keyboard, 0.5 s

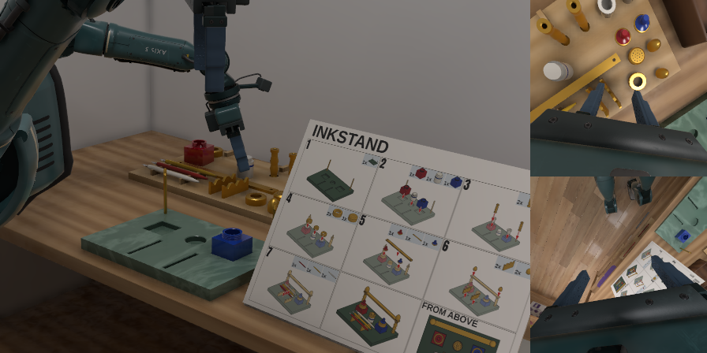R -60 211 1020, 0 100 0, -17 0 98, 110. L -29 527 1666, 29 96 -2, 7 -5 -100, 50. Base. Camera 613, 1 32 95, 100 -3 0

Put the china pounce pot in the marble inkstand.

L> d2 w100 i1 q14 j5
